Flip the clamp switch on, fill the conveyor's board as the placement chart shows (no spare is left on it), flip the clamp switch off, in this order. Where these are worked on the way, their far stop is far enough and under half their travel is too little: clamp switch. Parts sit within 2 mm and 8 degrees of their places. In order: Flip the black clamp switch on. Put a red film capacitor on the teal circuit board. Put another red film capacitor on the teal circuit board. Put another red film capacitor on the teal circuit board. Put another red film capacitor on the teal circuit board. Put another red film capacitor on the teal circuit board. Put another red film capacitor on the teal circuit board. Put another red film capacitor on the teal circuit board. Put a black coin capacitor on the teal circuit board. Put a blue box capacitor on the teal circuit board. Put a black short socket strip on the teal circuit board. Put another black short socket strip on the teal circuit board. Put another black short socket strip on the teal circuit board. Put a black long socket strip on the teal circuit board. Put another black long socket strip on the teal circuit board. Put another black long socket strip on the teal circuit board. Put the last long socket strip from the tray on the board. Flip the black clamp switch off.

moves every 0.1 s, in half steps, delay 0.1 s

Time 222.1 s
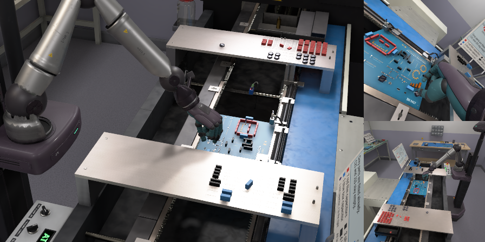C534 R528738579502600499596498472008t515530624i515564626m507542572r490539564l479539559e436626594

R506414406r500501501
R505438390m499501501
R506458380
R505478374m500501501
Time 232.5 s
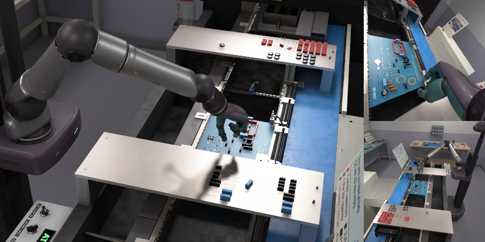C534 R542725564503600500585497552012t515528624i515565625m507543574r490540566l479539560e443632525

R485480456502454500500
R483486454502454500500
R482490452500454500500
R482494452500454502500
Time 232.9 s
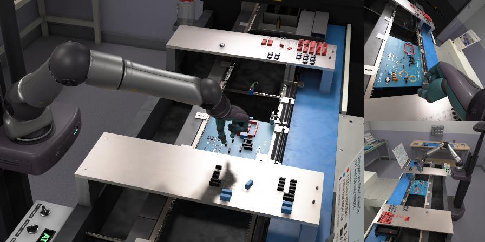C534 R539721556502600502567497574012t515528624i515565625m507543574r490540566l479539560e442640512

R482498452500454502500
R483500454500454502500
R482500452500454500500
R479502445500464500500
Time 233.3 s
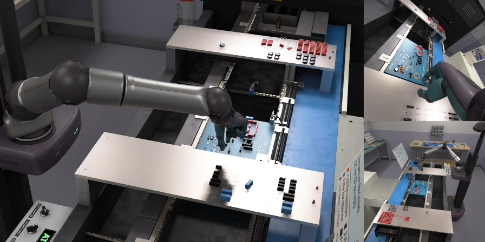C534 R536721547501600502541498591012t515528624i515565625m507543574r490540566l479539560e443650504

R478506439500476500500
R480516446500488500500
R487524466
R493520483
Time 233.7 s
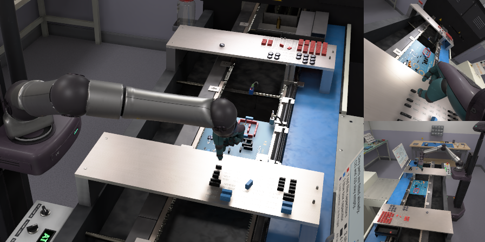C534 R534722538501600502528497596012t515528624i515565625m507543574r490540566l479539560e443654501

hold
hold
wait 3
R496500503
hold
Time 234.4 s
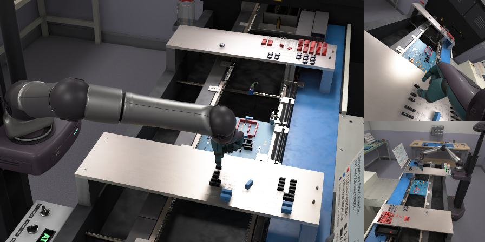C534 R533725536501600502528497596012t515528624i515565625m507543574r490540566l479539560e442655500

hold
R498498502
hold
hold
Rt500505500i500496500
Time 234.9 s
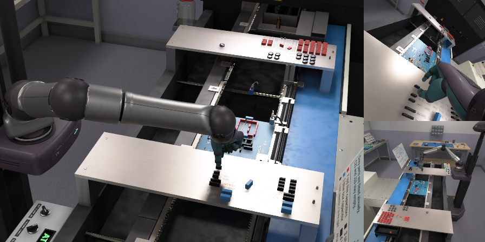C534 R533725536501600502528497596012t515528624i515565625m507543574r490540566l479539560e442655500

hold
Rt500505500i500496500
Rt500503499i500497499
Rt501512496i502488496m500500498r500500498l500500498
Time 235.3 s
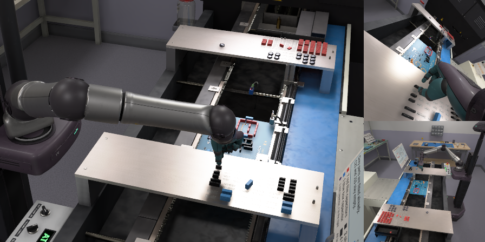C534 R533725536501600502528497596004t515533624i516561625m507543574r490540566l479539560e442655500

Rt500504499i500496499m499500500r499500500l500500499
Rt501511497i502490497m500500498r500501498l500500498
Rt502516493i503485493m500500497r500500497l501500497
Rt499494502i499506502m500500501r500500501l500500501
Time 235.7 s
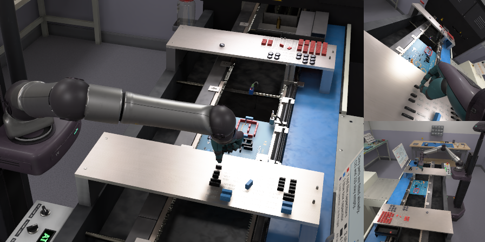C534 R533725536501600502528497596000t516541622i517553623m506544572r490540564l478539558e442655500

Rt499496502i498504502m500500501r500500501l500500501
R498504500t499493503i498508503m500500503r500500503l500500503
R498512498t500496501i499503501
R498520498
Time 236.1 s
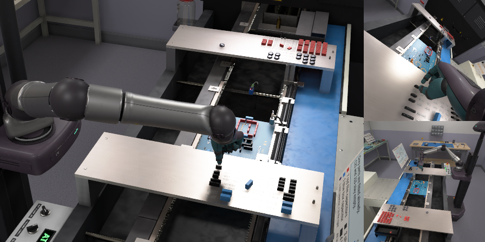C534 R533725536501600502528497596000t515536624i516559625m506543573r490540565l478539559e442655500

R498524498
R498522500
R496518501
R496512501
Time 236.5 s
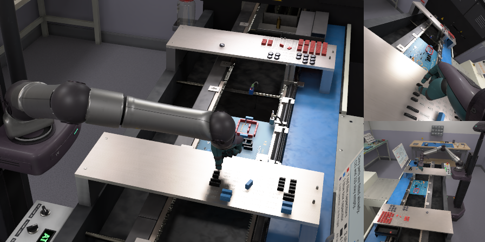C534 R533729536501600502528497596002t515535624i516559625m506543574r490540566l479539560e443657499

hold
R498502500
hold
hold
hold
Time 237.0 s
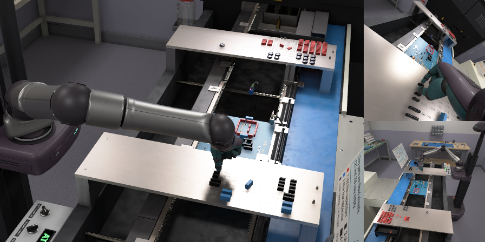C534 R533731536501600502528497596002t515535624i516559625m506543574r490540566l479539560e443657499

Rt500505500i501496500
hold
Ri501495500
Rt500504500i500495500
Rt500503499i500497499l500500499
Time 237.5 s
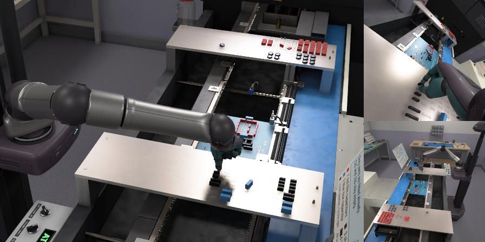C534 R533731536501600502528497596000t515538624i516556626m506543574r490540566l479539560e443657499

Rt501505498i501495498m500500497r500500497l500500497
R498496500l501500497
R498492500t501508498i501493498m500500497r500500497
R498478500m500500497r500500497l501501498
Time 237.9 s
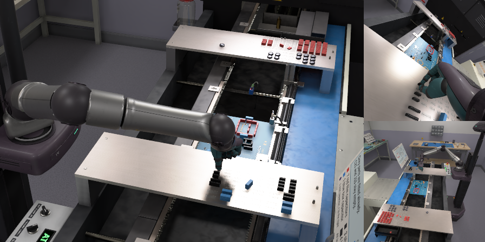C534 R533730536501600502528497596000t515539624i517555626m506544571r490540563l479539557e443657499

R498460502m500500497l500500498
R506450523
R517450560502502500500m500500497r500501498l500501498
R529464597
